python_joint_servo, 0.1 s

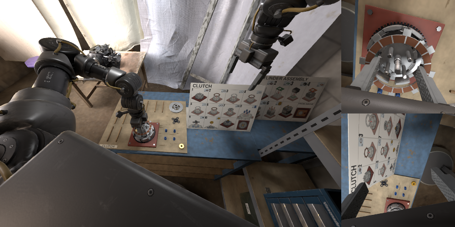R joints 134 -5 -139 73 -49 56 -145, 591 -66 402, 0 0 -100, -71 -70 0, 110. L joints 95 51 -118 132 -69 -13 98, 368 323 109, 0 0 -100, 94 34 0, 63. Torso joints 785. Base. Head 24 52. Camera 119 31 674, 56 25 -79, 41 -91 0
right.servo_j([2.337, -0.094, -2.424, 1.283, -0.859, 0.977, -2.524])
right.gripper.move(0.110)
left.servo_j([1.664, 0.888, -2.068, 2.308, -1.209, -0.235, 1.711])
left.gripper.move(0.063)
torso.move(0.785)
base.move(0.000, 0.000, 0.000)
head.move(0.418, 0.907)

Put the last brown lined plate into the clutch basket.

left.servo_j([1.625, 0.884, -2.073, 2.284, -1.191, -0.268, 1.688])
left.gripper.move(0.066)
